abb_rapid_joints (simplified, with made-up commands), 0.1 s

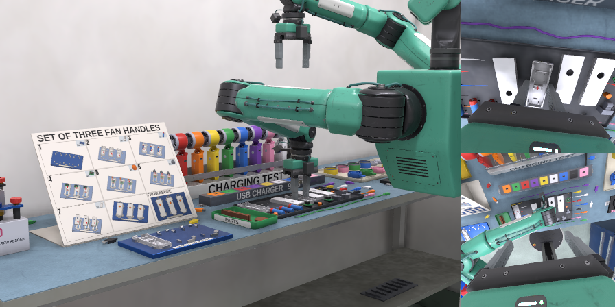R joints 123 10 -87 77 -59 104 -108, 536 34 1236, 0 0 -100, 0 -100 0, 110. L joints 93 15 -108 98 91 -72 77, 535 -9 820, 0 0 -100, -8 -100 0, 37. Torso joints 566. Base. Camera -766 1495 1255, 73 -67 -15, -68 -73 0
T_ROB_R: MoveAbsJ [123.2,9.7,-87.5,76.7,-59.3,104.5,-108.3], v10, fine, tool0;
T_ROB_R: g_MoveTo 110.0;
T_ROB_L: MoveAbsJ [93.4,15.2,-108.4,97.6,90.9,-72.3,77.1], v10, fine, tool0;
T_ROB_L: g_MoveTo 37.1;
Set_torso [565.5];
Set_base [0.0,0.0,0.0];

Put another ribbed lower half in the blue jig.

T_ROB_L: MoveAbsJ [93.7,15.2,-108.2,97.8,91.1,-72.6,77.2], v20, fine, tool0;
T_ROB_L: g_MoveTo 33.2;
Set_base [0.1,0.1,0.0];
